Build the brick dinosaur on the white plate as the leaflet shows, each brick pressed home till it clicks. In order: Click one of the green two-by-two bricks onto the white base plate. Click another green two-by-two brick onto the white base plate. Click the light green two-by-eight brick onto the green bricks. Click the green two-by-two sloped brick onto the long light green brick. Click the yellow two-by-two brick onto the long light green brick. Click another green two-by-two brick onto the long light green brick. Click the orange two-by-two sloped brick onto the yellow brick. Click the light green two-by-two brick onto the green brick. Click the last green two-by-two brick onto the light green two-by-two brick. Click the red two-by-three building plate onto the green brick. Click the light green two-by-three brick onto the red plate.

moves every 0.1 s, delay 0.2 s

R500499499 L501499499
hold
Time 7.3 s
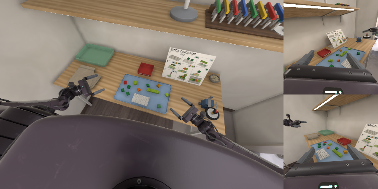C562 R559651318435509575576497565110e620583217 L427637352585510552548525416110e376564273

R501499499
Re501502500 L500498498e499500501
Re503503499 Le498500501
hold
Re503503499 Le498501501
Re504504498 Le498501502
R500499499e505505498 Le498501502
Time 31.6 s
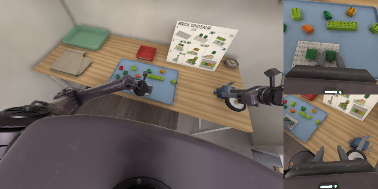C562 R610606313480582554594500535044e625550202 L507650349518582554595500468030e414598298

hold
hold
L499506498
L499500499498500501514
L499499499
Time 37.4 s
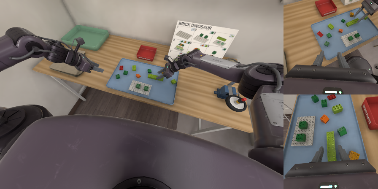C562 R530647373441579516527500596048e589556293 L437606355543582538567500426044e372540263

R501503498500500500460
hold
hold
R501499499500500500467
hold
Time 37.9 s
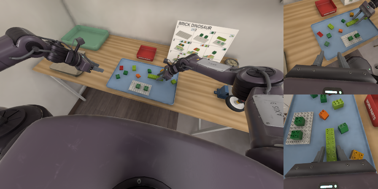C562 R530652373441579517527500596033e588559294 L437606355543582538567500426044e372540263

hold
hold
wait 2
R500490498
R498481497
R490472491500501500500
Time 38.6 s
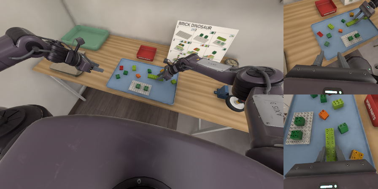C562 R531652373441579516527500596030e588559294 L437606355543582538567500426044e372540263

R481469484
R472475477500501500500
R465486472500501501500
R462494470500502501500
R463499471
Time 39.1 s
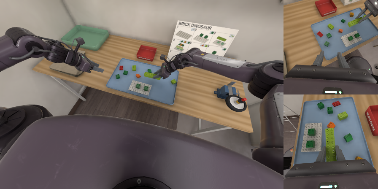C562 R520638366441579518529500596030e594552291 L437606355543582538567500426044e372540263

R467503474500501500500
R473505478500501500500
R480505483
R486506488
R491505493500501500500
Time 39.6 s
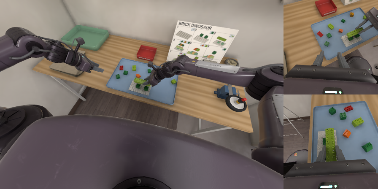C562 R503639352441579519531500595030e595554291 L437606355543582538567500426044e372540263

R496505496
R499503497
hold
hold
hold
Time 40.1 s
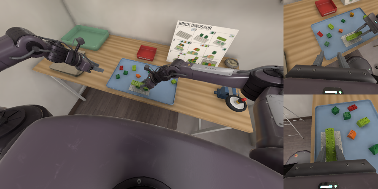C562 R499642349442579519532500595030e593556292 L437606355543582538567500426044e372540263

hold
R501501499
R502503499
R502505499
R502506498
R500504498
R499502498
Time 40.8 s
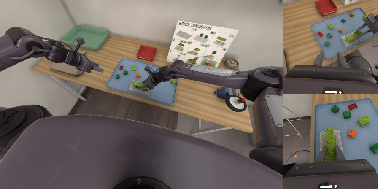C562 R500644350442579519532500595030e593557292 L437606355543582538567500426044e372540263

R499502499
R500503500
R501505500
R501507498
R502512498
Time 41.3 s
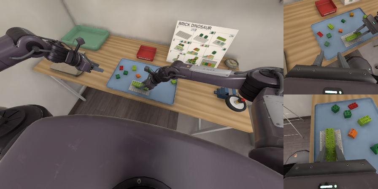C562 R499645350442579519532500595030e592558292 L437606355543582538567500426044e372540263

R502516497500499499500
R502517497
hold
hold
R502507498499500498500
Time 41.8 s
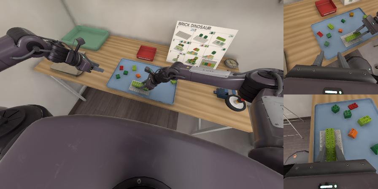C562 R499646351441578520532499595031e592559293 L437606356543582538567500426044e372541264

R501501498499500499514
R501499498
hold
hold
hold
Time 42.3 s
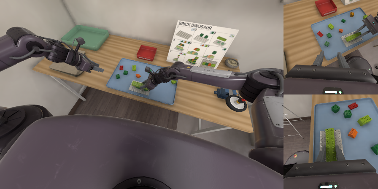C562 R499645349441578520532500595030e593558291 L437606355543582538567500426044e372540263

hold
R501498499 L502500499500501500504
R501489499 L508503502500504501500
R503477498e504486500 L517506505499507502500
R510465496500502500500e513478495 L529512511499509502500
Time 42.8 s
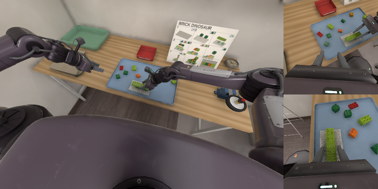C562 R500645349441579519532500595044e593558291 L438606355543582537566500425044e372540263

R519457494500504500500 L538517515499510503500
R528457491500506500500 L544518517498509503500
R535462488500509500500 L545518518499508502500
R540468485500510499500 L544518517499508502500
R543473484499510499500 L543518517499508502500e529515543
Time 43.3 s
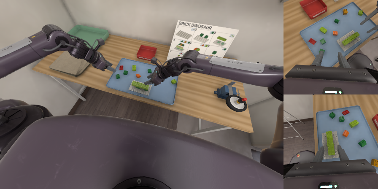C562 R509625346443579524539500592044e603547286 L456614363545585527552500415048e377548283

R545477484499510500500 L542518518500507502500
R547481484500510500500 L542519518500507502500
R548484483500510499500 L543519518500507502500
R549486482499510499500 L543518518500507502500
R549488482499510500500 L543518518499507502500
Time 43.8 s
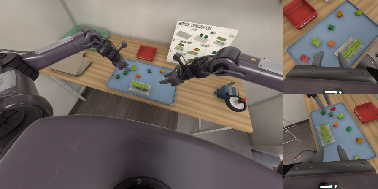C562 R533612338450579535556499583044e620541266 L479626374546587519539500408048e393557306

R550489483499509500500 L542518518500508502500
R550491482499509499500 L542518518500508502500
R549492482500510499500 L541518518500508502500
R549493483500510499500 L538516517500508502500
R549494482499510500500 L531514514500507502500
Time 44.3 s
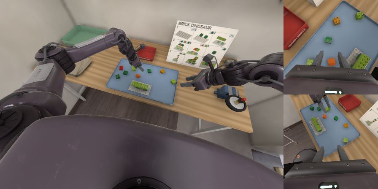C562 R560606329458580542571500571044e629541239 L502637385544589511525499403048e418562322

R550496482499511500500 L522509510501506502500
R550497482499511499500 L513505506501504502500
R549498482499511499500 L505502502500502501500
R548499482499512499500 L501501500500501500500
R544501484499512499500e493509476 Le507501500
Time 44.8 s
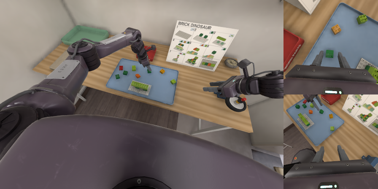C562 R588604320468581549584500555044e628545214 L516643391542591506513500401048e443562328

R539503487499512499500e493510482
R528504490500509500500
R517505493500506500500
R508504496499504499500
R502502499
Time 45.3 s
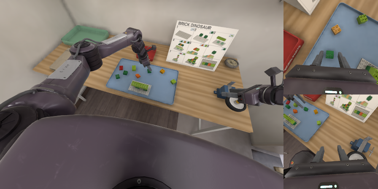C562 R609605313478581554593501537044e624550201 L516643391542591505513500401048e446562328

R499500500500500500500
hold
L499499499
hold
hold
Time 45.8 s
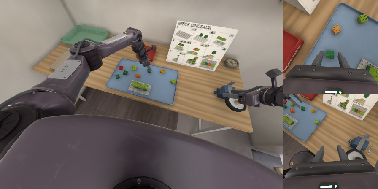C562 R611606312480582554594500535044e624550200 L516643391542591505513500401048e446562328

hold
hold
R497499499 L498499498
R496499500 L497499498
hold
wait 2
